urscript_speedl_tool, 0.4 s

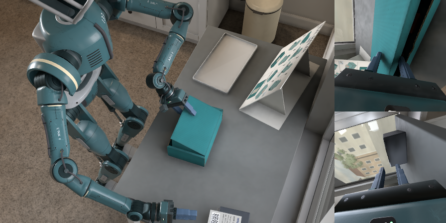R 14 1467 529, 99 7 -8, -7 100 1, 30. L 7 1436 949, 58 78 -24, -72 63 29, 48. Base. Camera 2322, -5 83 56, 100 5 0

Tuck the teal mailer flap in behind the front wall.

speedl(in_tool([0.000, 0.000, 0.000, 0.00, 0.00, 0.00]), a=5) # right
rq_move(186) # right
speedl(in_tool([0.002, 0.034, -0.008, -1.06, 0.02, -0.01]), a=5) # left
rq_move(109) # left
set_base([0.000, 0.000, 0.000])
